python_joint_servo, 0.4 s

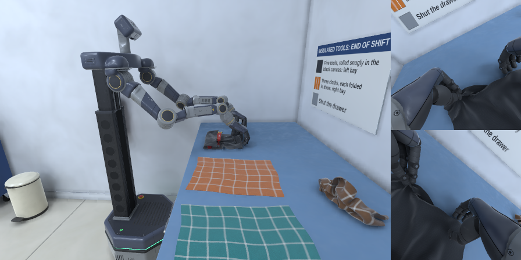R joints 4 54 -43 46 20 -55 28, 695 -69 844, 0 7 -100, 100 4 0, 33, tips 15 23 124, 21 71 125, 4 71 125, -13 72 122, -27 74 109. L joints 10 54 -39 44 34 -48 19, 716 92 862, 4 -27 -96, -100 3 -5, 0, tips 14 -39 126, 21 -50 126, 4 -49 126, -13 -47 122, -27 -49 109. Torso joints 602. Base. Camera 587 -1226 1282, -12 95 -30, 99 12 -4
right.servo_j([0.070, 0.935, -0.744, 0.798, 0.352, -0.958, 0.489])
right.gripper.move(0.033)
right.move_thumb(0.015, 0.023, 0.124)
right.move_index(0.021, 0.071, 0.125)
right.move_middle(0.004, 0.071, 0.125)
right.move_ring(-0.013, 0.072, 0.122)
right.move_little(-0.027, 0.074, 0.109)
left.servo_j([0.167, 0.937, -0.683, 0.777, 0.588, -0.843, 0.324])
left.gripper.move(0.000)
left.move_thumb(0.014, -0.039, 0.126)
left.move_index(0.021, -0.050, 0.126)
left.move_middle(0.004, -0.049, 0.126)
left.move_ring(-0.013, -0.047, 0.122)
left.move_little(-0.027, -0.049, 0.109)
torso.move(0.602)
base.move(0.000, 0.000, 0.000)

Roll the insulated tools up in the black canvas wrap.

right.servo_j([0.064, 0.927, -0.743, 0.777, 0.349, -0.934, 0.488])
right.move_ring(-0.013, 0.071, 0.122)
left.servo_j([0.162, 0.941, -0.678, 0.759, 0.598, -0.846, 0.318])
left.move_thumb(0.016, -0.059, 0.119)
left.move_index(0.020, -0.039, 0.122)
left.move_middle(0.005, -0.043, 0.123)
